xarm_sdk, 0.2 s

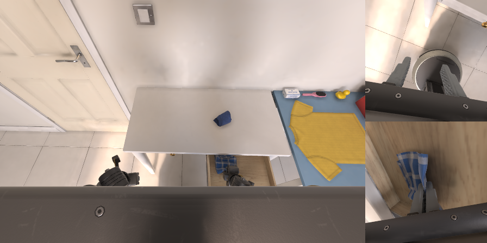R 338 -259 691, 57 -2 -82, -82 3 -57, 3. L 252 239 864, 20 5 -98, 13 -99 -3, 59. Base. Head 0 60. Camera 117 0 1626, 50 0 -87, 0 -100 0
right.set_servo_cartesian([337.7, -259.1, 691.2, -145.0, 0.2, -92.3])
right.set_gripper_position(22)
left.set_servo_cartesian([252.0, 238.8, 864.0, -178.4, -12.0, 7.1])
left.set_gripper_position(457)
base.move(0.0, 0.0, 0.0)
head.move(0.0, 59.9)

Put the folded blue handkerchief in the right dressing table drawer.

right.set_servo_cartesian([336.0, -259.1, 686.3, -146.5, 0.1, -92.3])
right.set_gripper_position(0)
left.set_servo_cartesian([252.2, 238.8, 863.8, -178.4, -12.0, 7.1])
